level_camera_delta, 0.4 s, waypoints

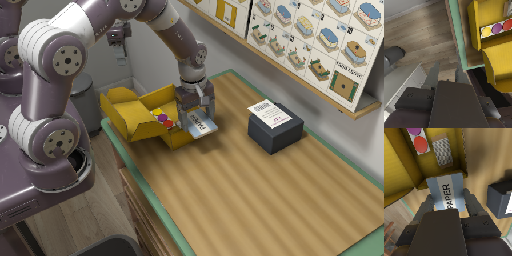R -27 705 818, 2 100 0, 88 -2 48, 73. L -268 642 1077, 0 100 1, 8 1 -100, 41. Base. Camera 814, -4 67 74, 100 6 0

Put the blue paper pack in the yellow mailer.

R401502614500491502494 L500500501500500500500 B500500500
